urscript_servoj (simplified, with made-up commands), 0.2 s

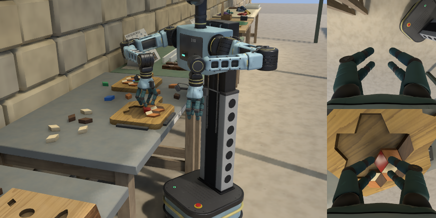R joints 79 14 -87 96 -100 91 73, 414 23 69, 0 0 -100, -99 -15 0, 27, tips 19 -22 131, 19 22 131, -19 22 131, -19 -21 131. L joints 109 87 -110 116 -89 89 -116, 394 390 115, 0 0 -100, -81 -59 0, 31, tips 18 24 131, 19 -24 131, -19 -24 131, -19 24 131. Torso joints 710. Base. Camera 1291 1486 672, -52 -78 -35, -83 56 -1
right: servoj([1.3864, 0.2437, -1.5232, 1.6737, -1.7530, 1.5903, 1.2722])
right: rq_move(193)
right: set_thumb([0.019, -0.022, 0.131])
right: set_index([0.019, 0.022, 0.131])
right: set_middle([-0.019, 0.022, 0.131])
right: set_ring([-0.019, -0.021, 0.131])
left: servoj([1.9043, 1.5234, -1.9148, 2.0222, -1.5603, 1.5505, -2.0170])
left: rq_move(184)
left: set_thumb([0.018, 0.024, 0.131])
left: set_index([0.019, -0.024, 0.131])
left: set_middle([-0.019, -0.024, 0.131])
left: set_ring([-0.019, 0.024, 0.131])
set_torso([0.710])
set_base([0.000, 0.000, 0.0000])

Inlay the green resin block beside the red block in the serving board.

right: servoj([1.4122, 0.3715, -1.4870, 1.7971, -1.7119, 1.6270, 1.2635])
right: rq_move(192)
right: set_ring([-0.019, -0.022, 0.131])
left: servoj([1.9048, 1.5228, -1.9143, 2.0243, -1.5604, 1.5515, -2.0144])
left: set_thumb([0.018, 0.023, 0.131])
set_base([0.000, 0.000, -0.0001])
